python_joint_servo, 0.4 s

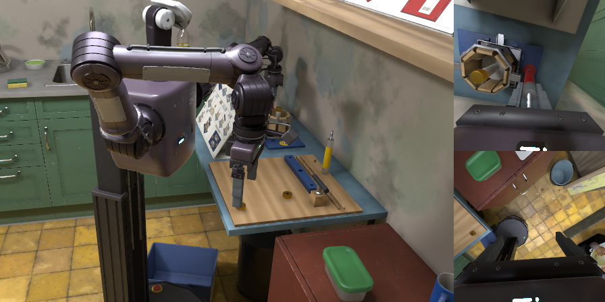R joints -6 143 24 108 -80 54 128, 405 -311 344, 0 0 -100, 0 -100 0, 110. L joints 130 72 117 19 74 65 -150, 241 814 152, 0 1 -100, -62 78 0, 25. Torso joints 726. Base. Camera 586 -1090 842, -25 85 -46, 95 30 5
right.servo_j([-0.100, 2.498, 0.422, 1.881, -1.404, 0.937, 2.227])
right.gripper.move(0.110)
left.servo_j([2.267, 1.265, 2.048, 0.329, 1.291, 1.138, -2.620])
left.gripper.move(0.025)
torso.move(0.726)
base.move(0.000, 0.000, 0.000)

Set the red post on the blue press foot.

right.servo_j([-0.100, 2.498, 0.421, 1.881, -1.404, 0.937, 2.226])
left.servo_j([2.256, 1.271, 2.062, 0.318, 1.300, 1.144, -2.702])
left.gripper.move(0.014)
